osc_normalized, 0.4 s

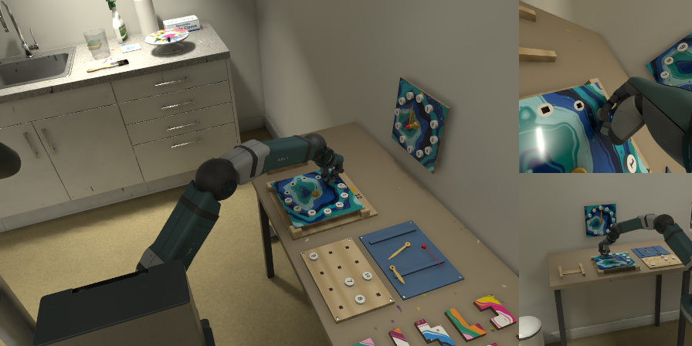R 399 -648 25, 1 -1 -100, 46 -89 1, 0, tips 17 37 105, 20 49 105, 6 43 74. Base. Camera -539 -183 872, 77 -18 -61, -29 -95 -9

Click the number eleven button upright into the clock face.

[0.002, -0.004, 0.078, 0.000, 0.000, 0.000, 0.71, -0.005, -0.099, 0.000, -0.019, 0.138, -0.003, 0.000, 0.000, 0.000, 0.000, 0.000, 0.000]
